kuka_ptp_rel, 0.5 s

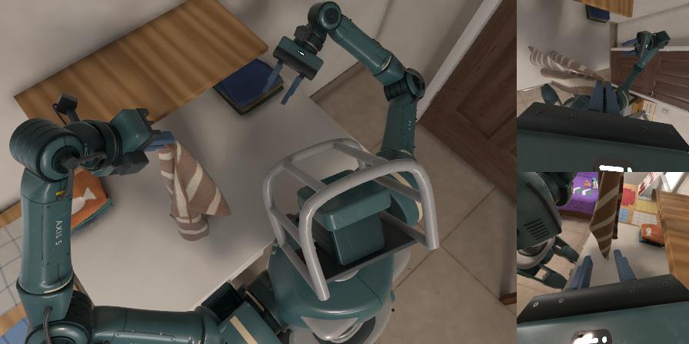R joints 82 61 -48 99 144 -88 -65, 387 -183 1162, -17 86 -48, 91 33 26, 40. L joints 130 41 -67 81 -41 99 56, 347 122 1342, 7 -67 -74, -28 -73 63, 3. Torso joints 322. Base. Camera 2 221 1891, 32 -29 -90, -66 -75 1

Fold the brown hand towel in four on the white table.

R: PTP_REL {A1 -3.92, A2 3.25, A3 0.10, A4 4.57, A5 0.72, A6 5.12, A7 1.13}
L: PTP_REL {A1 1.98, A2 0.90, A3 -3.10, A4 0.12, A5 1.58, A6 -0.98, A7 16.06}
L: GRIP(0.0)
